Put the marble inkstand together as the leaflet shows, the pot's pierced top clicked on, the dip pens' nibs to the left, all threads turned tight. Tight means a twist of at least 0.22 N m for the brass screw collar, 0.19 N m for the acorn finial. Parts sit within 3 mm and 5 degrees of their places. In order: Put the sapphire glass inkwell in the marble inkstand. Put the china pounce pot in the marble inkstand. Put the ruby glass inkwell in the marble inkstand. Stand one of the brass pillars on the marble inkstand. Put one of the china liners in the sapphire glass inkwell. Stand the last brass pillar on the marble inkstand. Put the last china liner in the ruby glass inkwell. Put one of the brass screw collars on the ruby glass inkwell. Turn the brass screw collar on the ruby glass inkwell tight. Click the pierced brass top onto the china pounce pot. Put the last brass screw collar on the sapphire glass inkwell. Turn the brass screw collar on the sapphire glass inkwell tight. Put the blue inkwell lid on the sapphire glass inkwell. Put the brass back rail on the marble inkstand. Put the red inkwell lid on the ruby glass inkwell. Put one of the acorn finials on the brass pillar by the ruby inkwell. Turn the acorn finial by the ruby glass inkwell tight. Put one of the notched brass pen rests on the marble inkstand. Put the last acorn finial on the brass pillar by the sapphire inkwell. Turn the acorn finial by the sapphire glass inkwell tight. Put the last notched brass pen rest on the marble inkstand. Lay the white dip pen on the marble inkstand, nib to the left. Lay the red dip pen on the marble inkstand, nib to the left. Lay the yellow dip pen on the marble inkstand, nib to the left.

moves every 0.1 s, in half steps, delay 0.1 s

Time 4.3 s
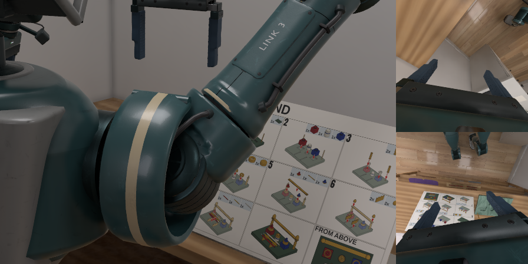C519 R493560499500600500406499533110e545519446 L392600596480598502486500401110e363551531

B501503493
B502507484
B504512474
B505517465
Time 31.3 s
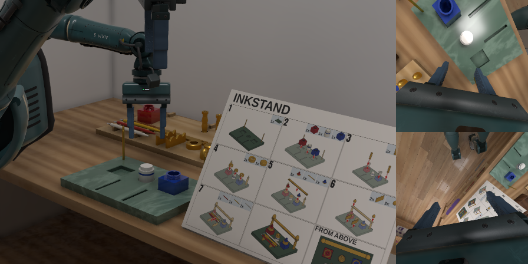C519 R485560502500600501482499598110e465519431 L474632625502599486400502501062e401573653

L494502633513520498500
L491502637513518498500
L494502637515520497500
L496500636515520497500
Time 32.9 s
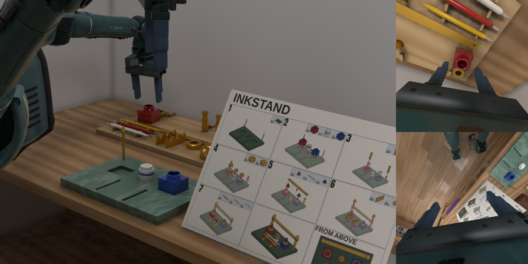C519 R485560502500600501482499598110e465519431 L469637716509599514411502546062e415574652

hold
hold
hold
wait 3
L500512500
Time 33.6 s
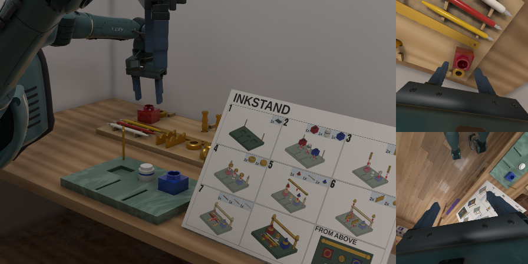C519 R485560502500600501482499598110e465519431 L469638716509599514411501546062e415574652

L499528498
L499544498502502499500
L500550500
L498540501
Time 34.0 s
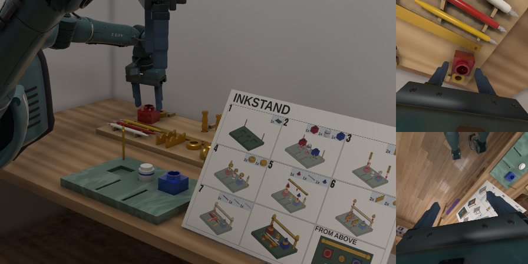C519 R485560502500600501482499598110e465519431 L469646716510598515411502546062e416577651

L500524500
hold
hold
hold
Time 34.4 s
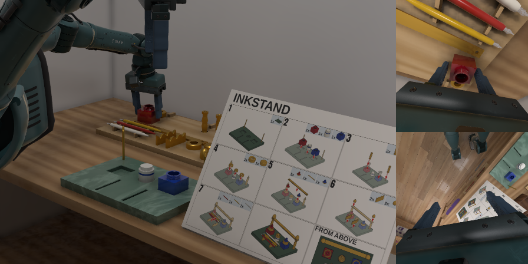C519 R485560502500600501482499598110e465519431 L469649715510598515411502546062e416578651

L500500500500500500460
L500500500500500500460
L500500500500500500460
L500500500500500500460
L500500500500500500490
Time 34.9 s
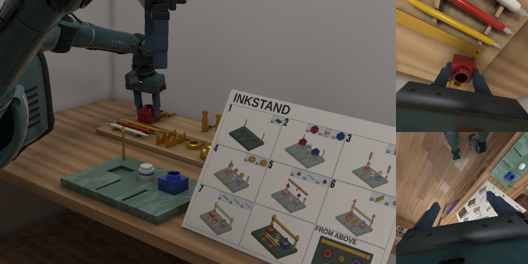C519 R485560502500600501482499598110e465519431 L469649715510598515411502546048e416578651

L500500500500500500490
L500500500500500500490
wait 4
L500492500
L501480502
L501454502
L502426499
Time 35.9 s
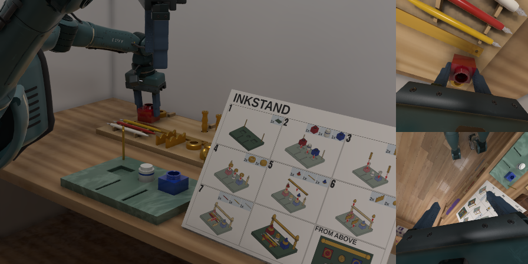C519 R485560502500600501482500598110e465519431 L469646716510598515411502546048e415576651

L500400493500498500500
L498390487498494501500
L496406462500484500500
L493434432501472502500
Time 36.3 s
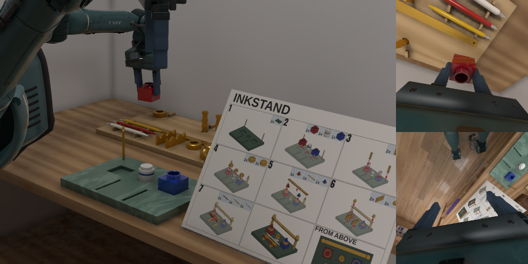C519 R485560502500600501482500598110e465519431 L469626714509598515410502544048e409571652

L491466402500462500500
L490486383498456501500
L487498371498450501500
L486500366497448499500
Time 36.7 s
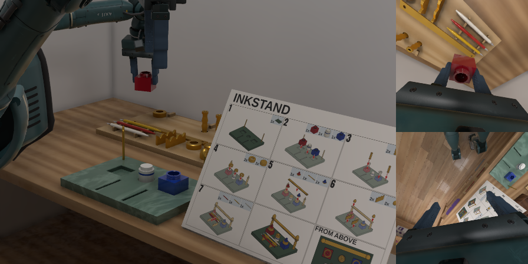C519 R485560502500600500482500598110e465519431 L467619693503598517402500517048e395573653

L487502364497448499500
L487502361498448501500
L486500359498448501500
L485500360498446501500
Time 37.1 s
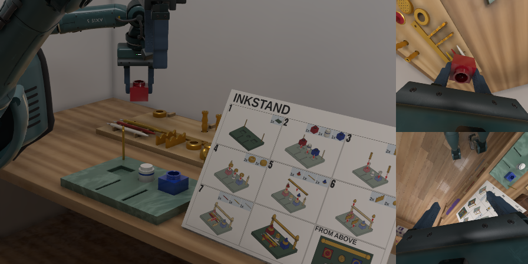C519 R485560502500600500482500598110e465519431 L464619666497598518402500480048e391575652

L485502360497446499500
L487502364497448499500
Re499500498 L489502363497448502500e542478501
L487504361497448502500e553470500
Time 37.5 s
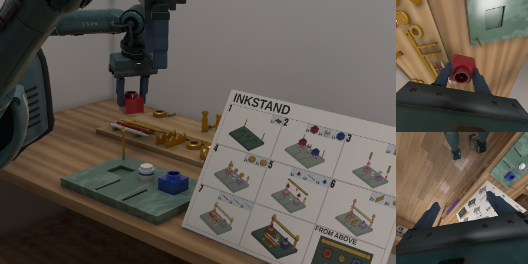C519 R485560502500600500482500598110e465519431 L461619638491598515416501446048e397573653

L488514380498454501500
L488532404498464501500
L492558438498476501500
L496578466498488501500
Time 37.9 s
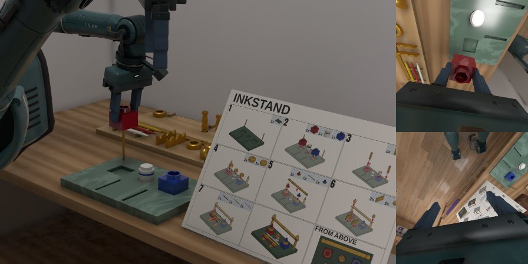C519 R485560502500600501482499598110e465519431 L460624616487598512435501424048e406569652

L498586487
L499582496
L499562498497500499500
L499540498
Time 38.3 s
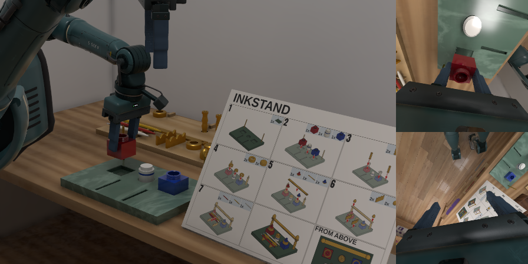C519 R485560502500600501482500598110e465519431 L460641613486598511438500422048e409572652

L500518500
hold
hold
hold
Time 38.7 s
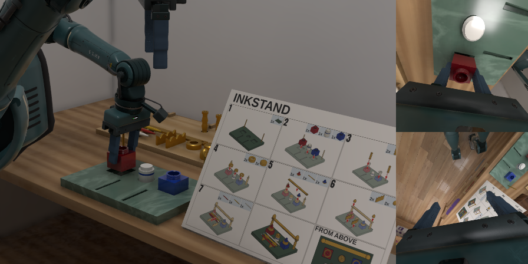C519 R485560502500600501482499598110e465519431 L460645613486599510438499422048e410572652

hold
L500500500
L500504500502500499500
L499508498
L497508499
L497508499
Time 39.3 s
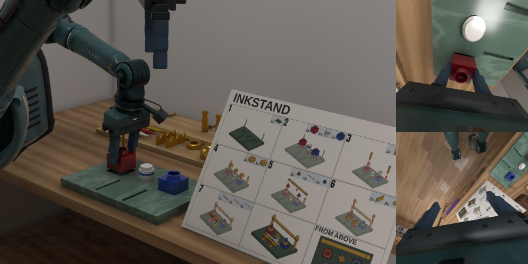C519 R485560502500600501482499598110e465519431 L459646613487599511438500422048e410573652

L500510500e506494498
L500510500
L500510500502500499500
L500510500
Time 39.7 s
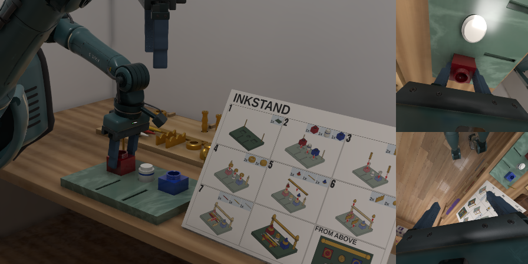C519 R485560502500600501482499598110e465519431 L459648613487599511438500422048e411572652

L500508500
L500504500
hold
L500502500
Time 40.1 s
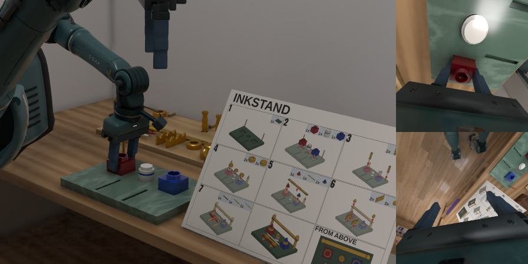C519 R485560502500600501482499598110e465519431 L459649613487598512438501422048e411572652

hold
hold
L500498500
hold
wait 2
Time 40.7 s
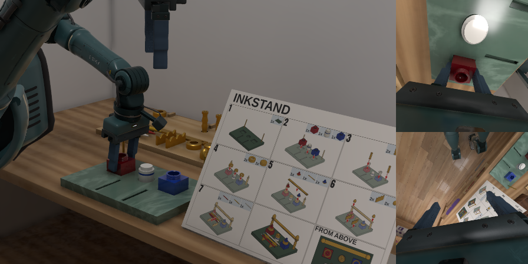C519 R485560502500600501482499598110e465519431 L459649613487598511438501422048e411572652

L500500500500500500514
hold
hold
hold
hold
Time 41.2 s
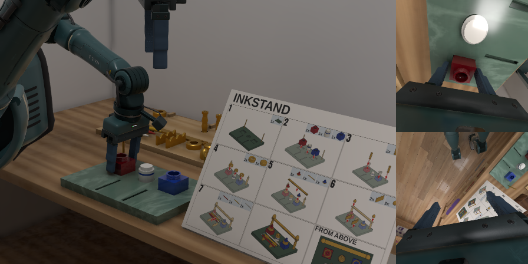C519 R485560502500600501482499598110e465519431 L459649613487598511438501422062e411572652

L500496500
L500488500
L499476498
L500464500
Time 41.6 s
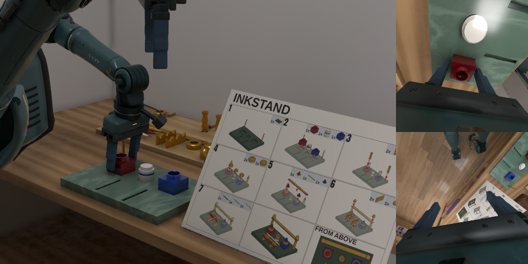C519 R485560502500600501482499598110e465519431 L459647613487598511438501422062e410572652

L505454507500496500500
L514452520501490497470
L529456543502478492500
L543468567502464484500
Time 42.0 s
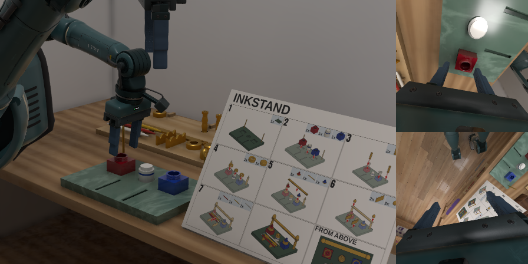C519 R485560502500600501482499598110e465519431 L462637617489599511444503417049e406571653

L558484589501450480500
L568496606501442477500
L571500611503440476500
L573500615505438475500
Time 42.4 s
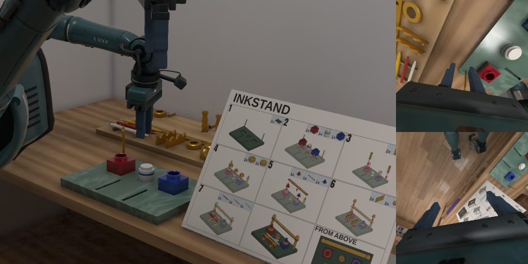C519 R485560502500600501482499598110e465519431 L475635638500600509481509402032e403572653

L573500615504438473500
L573502615504440473500e527488496
L574500616504440473500
L574498616505438475500
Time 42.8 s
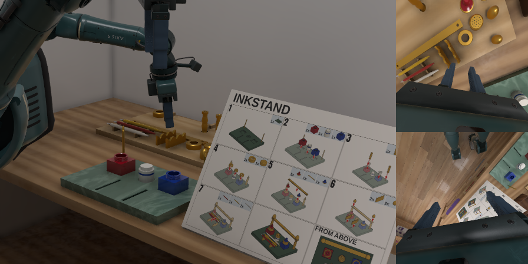C519 R485560502500600501482499598110e465519431 L490635662513598514527510404032e408570652

L573500615503440476500
L573500615505440475500
L567500605503444476500
L559500593504450478500
